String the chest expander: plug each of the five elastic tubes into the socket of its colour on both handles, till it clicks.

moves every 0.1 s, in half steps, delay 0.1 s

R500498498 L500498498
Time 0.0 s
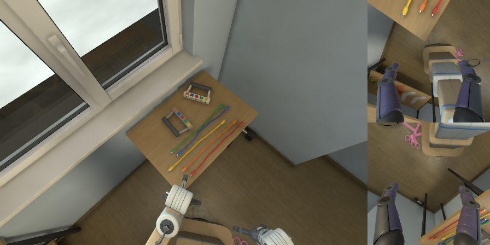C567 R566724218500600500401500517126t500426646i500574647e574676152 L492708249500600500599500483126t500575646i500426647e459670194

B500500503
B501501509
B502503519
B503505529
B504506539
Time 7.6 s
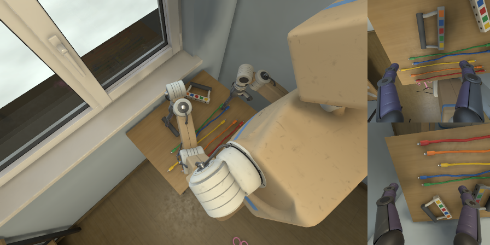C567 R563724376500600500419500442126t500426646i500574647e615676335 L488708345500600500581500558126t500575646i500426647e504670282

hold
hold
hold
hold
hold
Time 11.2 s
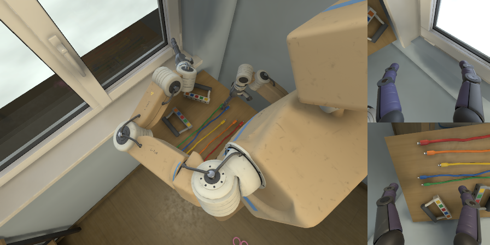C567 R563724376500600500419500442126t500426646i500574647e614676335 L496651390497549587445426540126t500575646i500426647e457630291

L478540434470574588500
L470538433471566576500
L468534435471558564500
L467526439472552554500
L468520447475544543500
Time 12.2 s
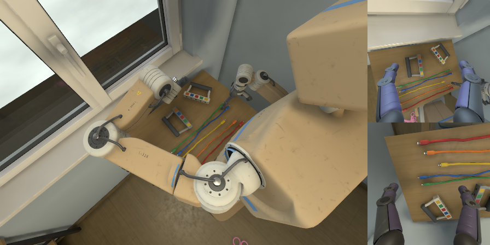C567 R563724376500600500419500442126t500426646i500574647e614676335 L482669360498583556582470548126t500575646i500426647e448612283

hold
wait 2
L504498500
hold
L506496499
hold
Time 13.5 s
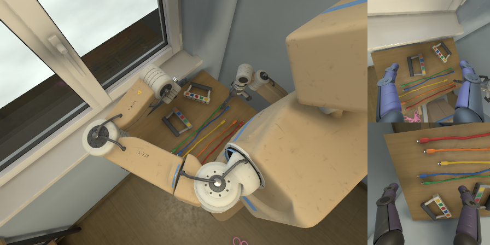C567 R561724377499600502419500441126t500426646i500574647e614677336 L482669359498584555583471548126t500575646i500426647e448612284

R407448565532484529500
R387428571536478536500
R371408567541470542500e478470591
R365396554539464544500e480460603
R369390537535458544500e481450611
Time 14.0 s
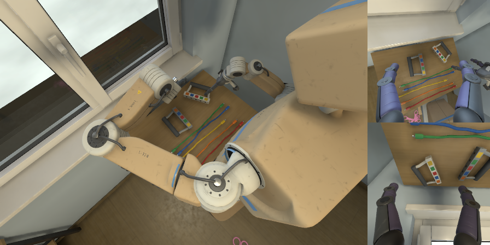C567 R534708394471591528431500428126t500426646i500574647e610673354 L482669359498584555583471548126t500575646i500426647e448611284

R380390522533452540500e483438617
R406404507524450531500e489424614
R440424501516450518500e495410609
R472442503509452507500e500396607
R508462513499460494500e507388596
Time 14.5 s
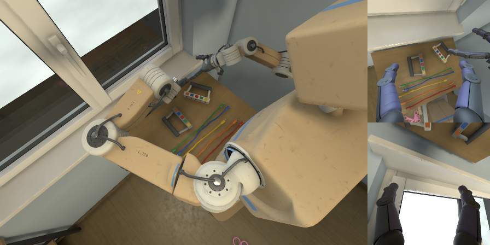C567 R505683400434569529465505407126t500426646i500574647e606655382 L482669359498584555583471548126t500575646i500426647e448611283

R542476529494470483500e513384581
R568480545489480473500e520382568
R589480554484492470500e525386556
R599478557480504468500e527394541
R603472556480510470500e526406529
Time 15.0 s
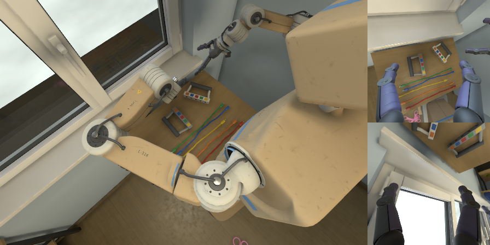C567 R513677407438578511488504401126t500426646i500574647e611627403 L482669359498584555583471548126t500575646i500426647e448611283

R594468549481514474500e524422517
R585468538483516478500e519434512
R567474526486516482500e511448507
R546480515490512487500e504462504
R525486507
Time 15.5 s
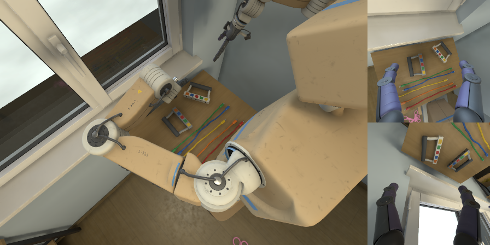C567 R539670420459591503475491404126t500426646i500574647e619608408 L482669359498584554583471548126t500575646i500426647e448611283

R510494501500502498500
hold
hold
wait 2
R502496496
R503494494
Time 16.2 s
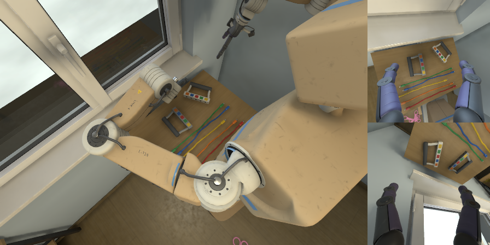C567 R542669422462592502472490405126t500426646i500574647e620605408 L482669359498584555583471548126t500575646i500426647e448611283

hold
hold
hold
R502500496 L502500498
R502506496e490510499 L502506498e502512504
R502514498e490522499 L502514498e502524504
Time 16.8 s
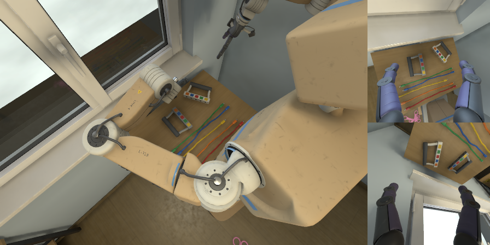C567 R542669421462592502472490405126t500426646i500574647e620605408 L482669359498584555583471548126t500575646i500426647e448611283

R502522498e490532499 L502522498e502534504
R502530498500500500500e490538499 L502530498e502540504
R502538496e490546499 L502538496e502546504
R502546496e492554499 L502546496e502552502
R502550498e492554499 L502552498e502556502
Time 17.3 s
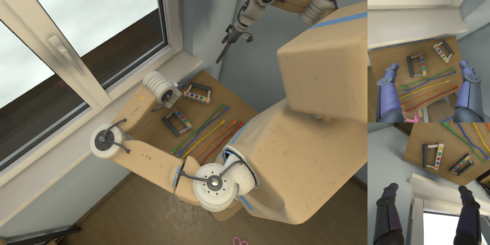C567 R542677421462593502472490405126t500426646i500574647e620615408 L482677359497584554583472548126t500575646i500426647e448620284

R502550498e494552499 L502550498e502556502
R502548496e494552499 L502548498e502554502
R502540496e492546499 L502540498e502546502
R502536498e492540499 L502534498e500540502
R502536498e492540499 L500536498e500542504
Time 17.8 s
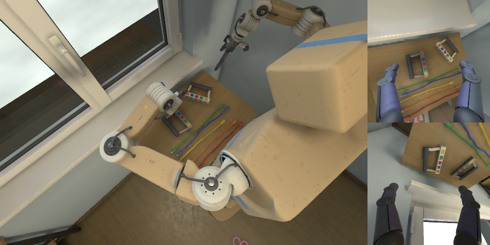C567 R542691421462593502472490405126t500426646i500574647e620628408 L482691359498584554583471548126t500575646i500426647e449634284

R502542498e494546501 L500542496e500548504
R502542498e494548501 L502542498e500550504
R502542496e492550499 L502544498e500550504
R502542496e492548499 L502544498e500548504
R502544498e492548501 L502544496e500550504
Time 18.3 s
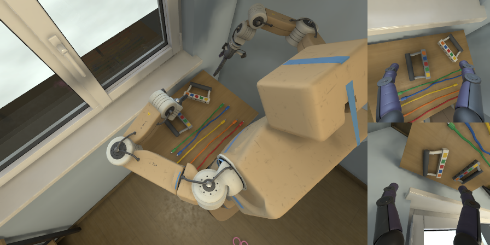C567 R542703421462593502472490405126t500426646i500574647e619641408 L482703359498584554583472548126t500575646i500426647e448646284

R502544498e494548501 L502542498e500550504
R502544498e494550501 L502544498e500550504
R502544498e492550501 L502544498e500550504
R500544498e492550501 L502542498e500550504
R500542496e492548501 L502540498e500548504
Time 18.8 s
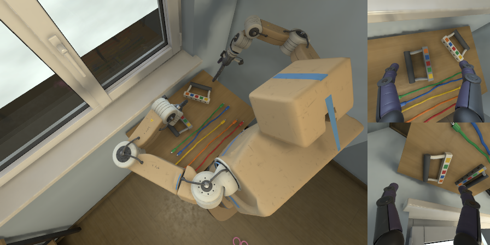C567 R542715421462593502472490405126t500426646i500574647e619654408 L482716359497584554583472548126t500575646i500426647e448659284

R502544496e494548501 L502544498e500550504
R502542498e494546501 L502542498e500548504
R502542498e494546501 L502542498e500548504
R502540498e494546501 L502540498e500546504
R502536498e494542501 L500538498e500544504
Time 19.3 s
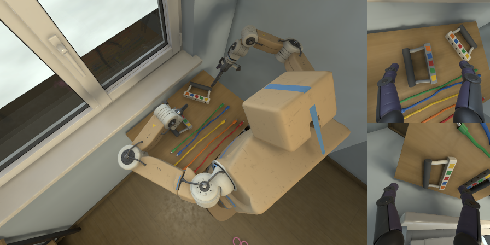C567 R542728421462593502472490405126t500426646i500574647e619667409 L482728359498584554583472548126t500575646i500426647e448672285

R502536498e494540503 L500536498e500544504
R502538498e494540503 L502538496e500546504
R502538498e494540503 L502538498e501544506
R502536498e494540503 L502536498e499542506
R502528498e494538503 L502528498e499536508
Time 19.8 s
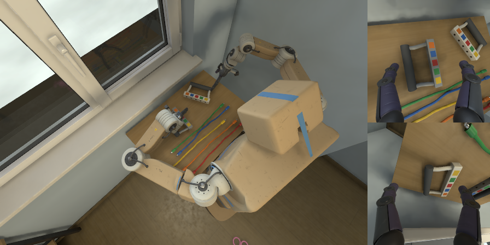C567 R542738421462593502472490405126t500426646i500574647e619678410 L482738359497584554583472548126t500575646i500426647e448684286

R502522496e494530503 L502522498e499528506
R500510498e494516501 L500512498e500516504
hold
hold
L502498498
hold
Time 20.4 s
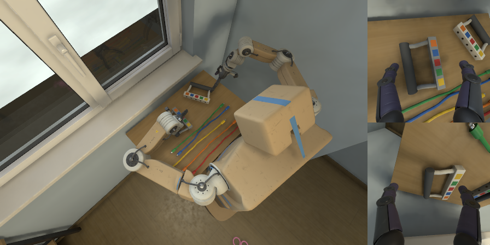C567 R542742421462592502472490405126t500426646i500574647e619684410 L482742359497584555583472548126t500575646i500426647e447689286

hold
R484504500502502496500t500504500i500495500 L498502496492498501500t500496500i500505500
R462512504503504492500t500512500i500488500e441474493 L491506493480498498500t500488500i500512500
R433520510504506485500t500512500e397458480 L482512488463496496500t500488500i500512500
R417524514506508481500t500510500i500489500e362452460 L474516483449494496500t500490500i500511500
R425520513506506483500t500507500i500489500e369462447 L470516483443492497500t500493500i500511500
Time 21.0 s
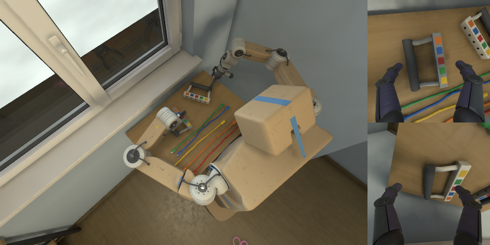C567 R535745423468595504469493405111t500436646i500563647e608679408 L480744358498591542582478553111t500564646i500437647e448684290

R447510510507504489500t500505500i500489500e399476449 L470514483445492496500t500495500i500511500
R476504505505504495500t500505500i500489500e448492468 L480510486459494497500t500495500i500511500
Rt500506500i500489500 L489506491474496499500t500494500i500511500
Rt500507500i500489500 L495502495486498500500t500493500i500511500
Rt500508500i500489500 Lt500492500i500511500
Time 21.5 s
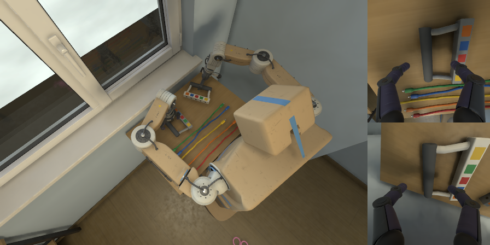C567 R523749426477597508465500406086t500445647i500548647e588674399 L474749354500600502578499562086t500555646i500452647e458669304

Rt500508500i500489500 Lt500492500i500512500
Rt500508500i500495500 Lt500492500i500505500
Rt500508500i500495500 Lt500492500i500505500
Rt500508500i500496500 Lt500492500i500504500
Rt500502500i500498500 Lt500498500i500502500
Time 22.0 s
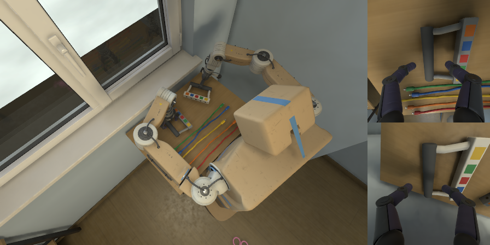C567 R523749425477597509465500406062t500458647i500536647e588674399 L473749354500600500578500562061t500542646i500465647e459669305

R506498497t500512498i500480495 Lt500488498i500520495
Rt500505500i500498500 Lt500495500i500501500
Rt500503500i500499500 Lt500495500i500498500
Rt500500501i500508502
L500498496
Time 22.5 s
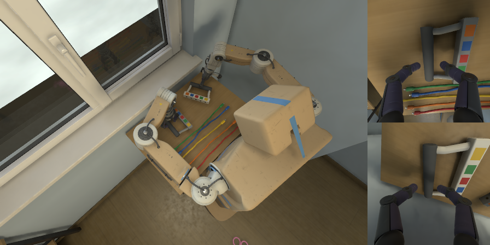C567 R523749426477597509465500406044t500467646i500527646e588674400 L473749354500600500578500562044t500533646i500472646e459669305

R502504496t500501500i500503500 L502504496e506492503
R502516496500498500500 L502516496e504494504
R502530496e491512495 L502528498e505502505
R502538498 L502538498e505508507
R502538498 L502538498500498500500e507510509
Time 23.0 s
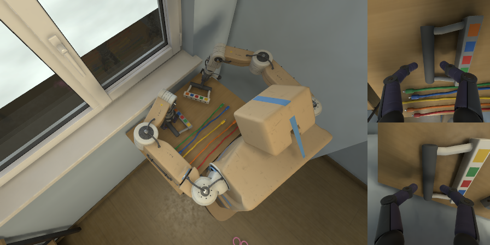C567 R523753425477597508466500406048t500468646i500532647e588675399 L473753353500600500578500562047t500532646i500468646e459668305

R502532498 L502532498e503508508
R504520496 L502520498
R504506496
L502500496
hold
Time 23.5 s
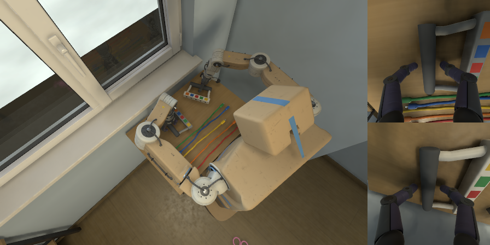C567 R523760425477597508466500406048t500468646i500532647e588679399 L473760353500600500578500563047t500532646i500468646e460670306

hold
Rt500512500i500488500 Lt500488500i500511500
Rt500513500
Rt500508500i500492500 Lt500493500i500511500
Rt500511496i500484495 Lt500489496i500517495
